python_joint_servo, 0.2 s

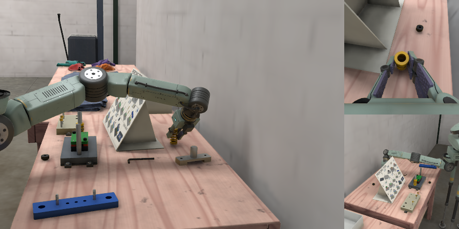R joints -13 108 113 60 -78 -105 60, 889 10 48, 11 71 -70, 99 -15 1, 29. Torso joints 603. Base. Camera 48 -1152 497, 56 79 -25, 82 -57 4
arm.servo_j([-0.227, 1.888, 1.966, 1.040, -1.367, -1.838, 1.043])
arm.gripper.move(0.029)
torso.move(0.603)
base.move(0.000, 0.000, 0.000)

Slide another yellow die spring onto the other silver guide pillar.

arm.servo_j([-0.224, 1.912, 1.959, 1.133, -1.414, -1.875, 0.957])
arm.gripper.move(0.024)
